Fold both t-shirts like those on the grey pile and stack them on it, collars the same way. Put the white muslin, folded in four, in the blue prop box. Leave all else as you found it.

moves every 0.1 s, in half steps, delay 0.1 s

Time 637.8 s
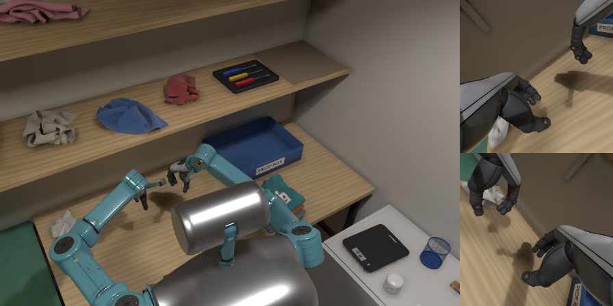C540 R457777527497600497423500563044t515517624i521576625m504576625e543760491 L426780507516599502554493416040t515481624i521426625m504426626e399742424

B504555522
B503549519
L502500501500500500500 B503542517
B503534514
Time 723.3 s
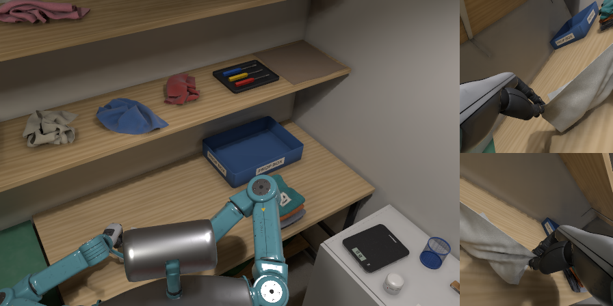C540 R473793472495597525498475597000t515546623i522552626m504544624e534724470 L416792472505597525501525403000t515454623i522448626m504457622e354776401

hold
hold
hold
hold
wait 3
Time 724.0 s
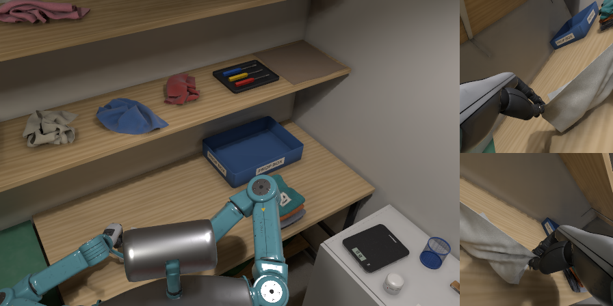C540 R473793472495597525498475597000t515546623i522552626m504544624e534724470 L416792472505597525501525403000t515454623i522448626m504457622e354776401

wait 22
R498500500496500499500e498494498 L500500508496502501500
R494500501492498498500e506490499 L498502518492504500500
R493500503488494497500 L499502522488504499500e506490522
R496500501487494495500 L499500524488504499500
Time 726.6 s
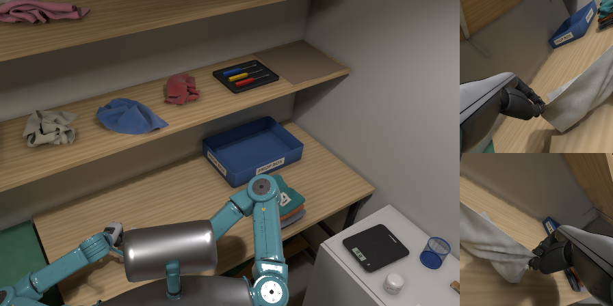C540 R473793472495597522497478598000t515546623i522552626m504544624e534724470 L416793473505597522500522402000t515454623i522448626m503457622e354776403

R496500501487494495500 L499500524487506501500
R496504501487494495500 L499504524485506501500
R497504503487494495500 L498504528485506501500
R497504505487494495500 L500504529486506499500
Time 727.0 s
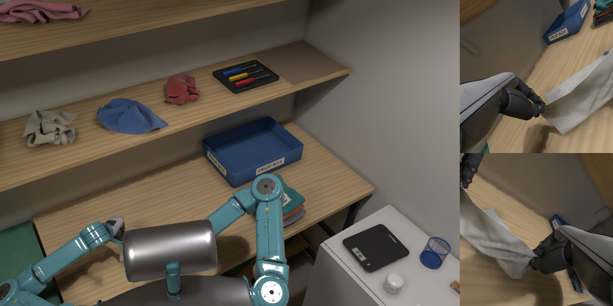C540 R472793472498599512492488599000t515546623i522552626m504544624e537723470 L416793478505599512496512401000t515454623i522448626m504457622e356774408

R499506506486494497500 L500506527485504501500
R500508510485494501500 L502508527485504501500
R501510516485494503500 L502510529487504501500
R501514523485492503500 L502514529487502503500
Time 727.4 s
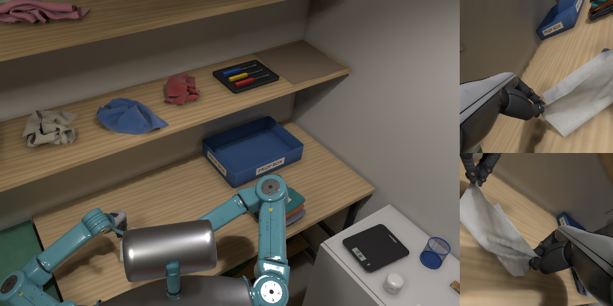C540 R472794473500600502488498599000t515546623i522552626m504544624e541724470 L416794484505600501492501400000t515454623i522448626m503457622e360773414

R502516529485492503500 L502516527485502503500
R503518533485492503500 L502518527485502503500
R505520536487494503500 L502520527485504503500
R505522536487494505500 L502522527487504501500
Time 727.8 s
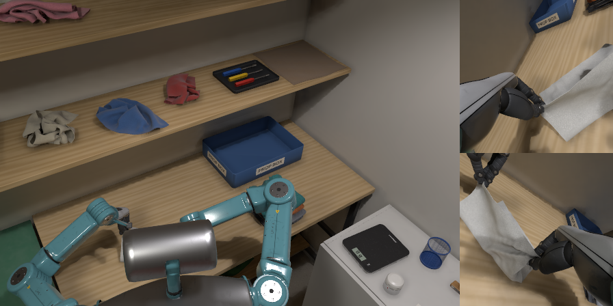C540 R472798479498600490482509598000t515546623i522552626m504544624e547728470 L416798489503599490491490401000t515454623i522448626m503457622e365772420

R503522533487492505500 L502520529487502501500
R503520531487492503500 L502520529487502501500
R504520529489494504500e506508499 L504520528487504501500
R505520526489494504500e506508499 L505520526489504502500
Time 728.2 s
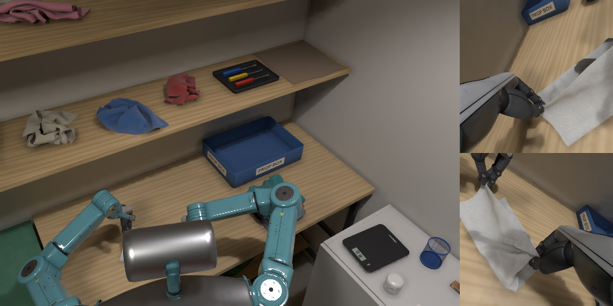C540 R473802485496598480477518595000t515546623i522552626m504545625e552732470 L417802495502598479489480403000t515454623i522448626m504457622e370771426

R505518526491494504500e508516500 L503520525491502502500
R505518524491494504500 L503520525491502502500
R503520523491494502500 L505518524492504500500
R503520523491494502500 L506520522492504500500
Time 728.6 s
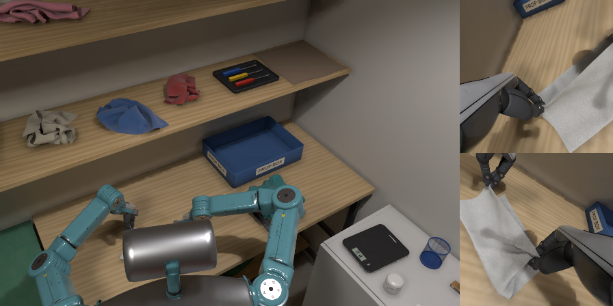C540 R474806491495596473472525593000t515546623i522552626m504544624e554735470 L417806500500596472487472405000t515454623i522448626m504457622e376770431

R504518521493494505500 L504520521492502500500
R504518521493496505500 L504518521491502502500
R504518519493498503500 L504516519493502503500
R503520517494498501500 L504518517496500501500
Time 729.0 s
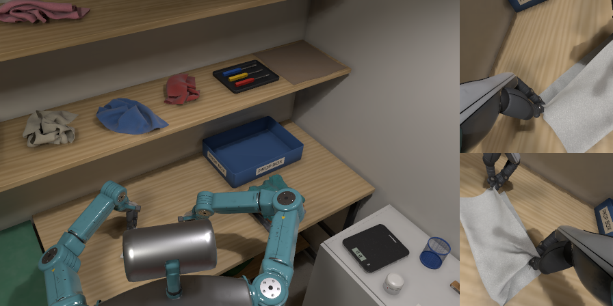C540 R474810495494594466467530590000t515546623i522552626m504544625e554739470 L418810504499594465485465407000t515453623i522447626m504458622e382769435

R503518515494500501500 L503518515496500501500
R503516515494500501500 L503518515494500501500
R503516513494500501500 L503516513494500501500
R502514511496500501500 L502514511496500501500
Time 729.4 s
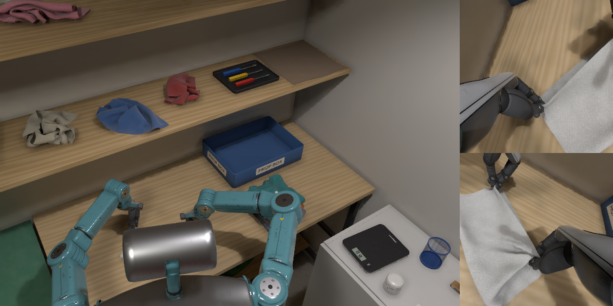C540 R475814498493592462467534588000t515546623i522552626m504545625e553742471 L419814508499592461485461409000t515453623i522447626m504458622e388768438

R501508506
L500502502
hold
hold
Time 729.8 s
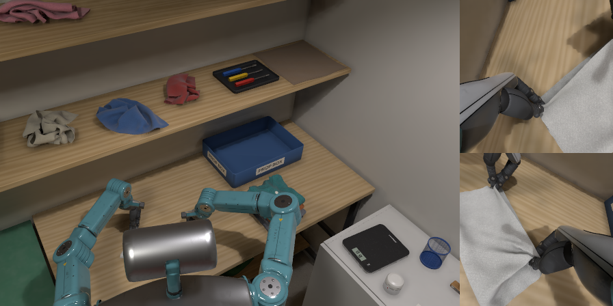C540 R475816500493591460466536587000t515546623i522552626m504544625e553744471 L419816509498591459485459410000t515453623i522447626m504458622e391767440

hold
hold
hold
hold
hold
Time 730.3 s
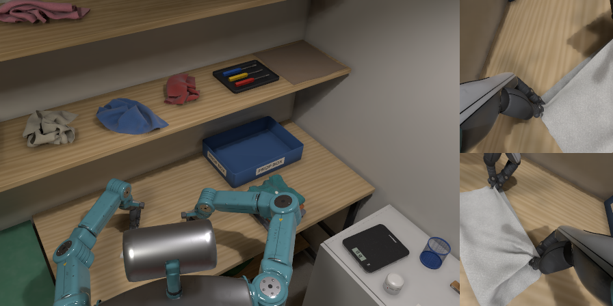C540 R475816500493591460467536587000t515546623i522552626m504544625e553744471 L419816509498591459485459410000t515452623i522447626m504458622e391767440

hold
hold
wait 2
R500504498498500500500 L502504502
R501508496 L501510504498500502500
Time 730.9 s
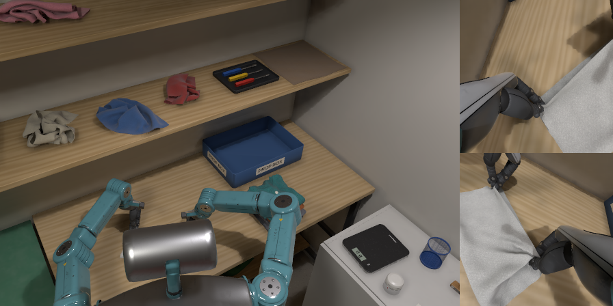C540 R475816500493591460467536587000t515546623i522552626m504544625e553744471 L419816509498591459485459410000t515452623i522447626m504458622e391767440

R501512496496498499500 L501514506
R501512494 L501514506498500502500
R499512494498500502500 L501514504
R499510494498500502500 L501510504498500500500
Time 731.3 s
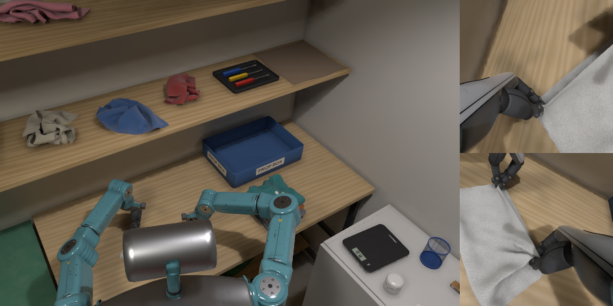C540 R475818499493591458466538586000t515546623i522552626m504544625e552745471 L419819510497590457485458411000t515452623i522447626m504458622e394767441

R500506498 L502506502
hold
hold
hold
hold
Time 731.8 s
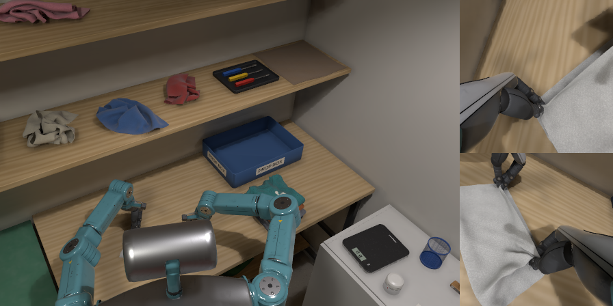C540 R475819498493590457466538586000t515546623i522552626m504544625e552746471 L420820511498590457485457411000t515452623i522447626m504458622e396767441

hold
Rt504525487i496476488m501494495 Lt504475487i496524489m501501499
R500498500t502507496i499493497m500506499 L498500502t502493496i498509496m500491502
Rt500486501i500511500m500515501 Lt500516501i499491499m499479503
R502498498t500478502i499515500m500518501 L500498502498498500500t500520502i500486499m500476503
R502498498t500476502i498517498m500520501 Lt500527503i500484499m499477504
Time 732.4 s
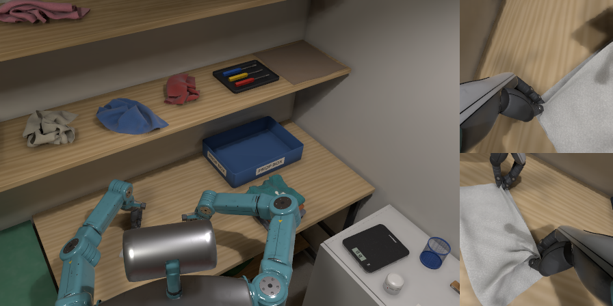C540 R475819498493590457466538586000t515541623i522558626m504554624e552746471 L419820511498590457485457411000t516457622i522443626m504447623e396767441

R502496500t500487501i499509499m501512500 L500496500t500515501i499490499m501488501
Rt500497500i500502499m501505500 Lt500505500i499497500m500496501
Ri500499500 L498498502
Lm500501500
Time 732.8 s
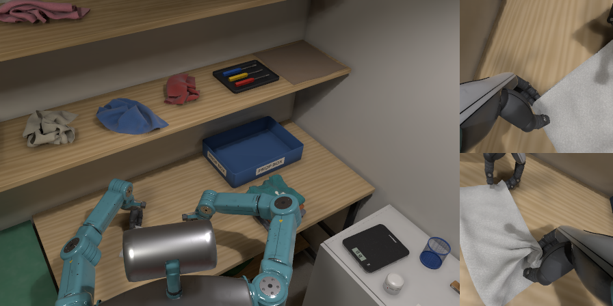C540 R476818498493590457466538586030t515524624i521569625m504569625e553745471 L419819511498590456485456411031t516476624i521430625m504430625e396766442

Li500501500
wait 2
R511498504 L491500504
R523498509 L484498509502500500500
R528496512502500500500e517490496 L481496510504500501500
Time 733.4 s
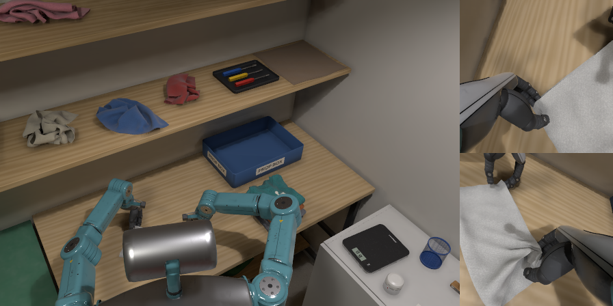C540 R476818498493590457466538586029t515525624i521569625m504569625e554745470 L418819511498590456485456411029t516476624i521431625m504431625e396766442

R528494512504500499500e520488494 L479494512504502501500
R528490512504500499500 L479490512504500499500
R528488512506500499500 L483486513506500499500
R528480512511500498500 L483478513511500498500
